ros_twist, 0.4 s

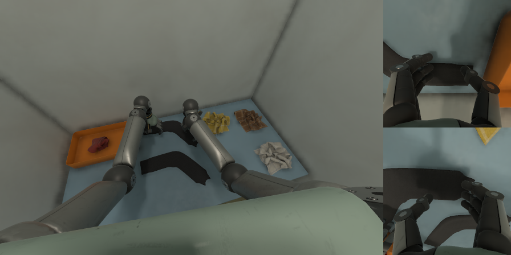R 584 -75 856, 2 0 -100, -71 -71 -1, 57, tips 0 -38 145, 23 37 147, 0 37 147, -23 37 147. L 641 150 852, 0 -1 -100, -3 100 0, 56, tips 0 38 145, 23 -37 147, 0 -36 147, -23 -37 147. Base. Head -9 54. Camera 127 -11 1565, 57 -9 -81, -15 -99 0

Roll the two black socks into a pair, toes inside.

right_twist: {linear: {x: 0.021, y: 0.012, z: -0.021}, angular: {x: 0.00, y: 0.01, z: -0.16}}
right_gripper: {position: 0.057}
right_thumb: {thumb_x: 0.000, thumb_y: 0.000, thumb_z: 0.000}
right_index: {index_x: 0.000, index_y: 0.000, index_z: 0.000}
right_middle: {middle_x: 0.000, middle_y: 0.000, middle_z: 0.000}
right_ring: {ring_x: 0.000, ring_y: 0.000, ring_z: 0.000}
left_twist: {linear: {x: 0.081, y: 0.017, z: -0.018}, angular: {x: -0.01, y: 0.01, z: 0.07}}
left_gripper: {position: 0.057}
left_thumb: {thumb_x: 0.000, thumb_y: 0.000, thumb_z: 0.000}
left_index: {index_x: 0.000, index_y: 0.000, index_z: 0.000}
left_middle: {middle_x: 0.000, middle_y: 0.000, middle_z: 0.000}
left_ring: {ring_x: 0.000, ring_y: 0.000, ring_z: 0.000}
cmd_vel: {linear: {x: 0.000, y: 0.000}, angular: {z: 0.000}}
head: {pan: 0.00, tilt: 0.00}
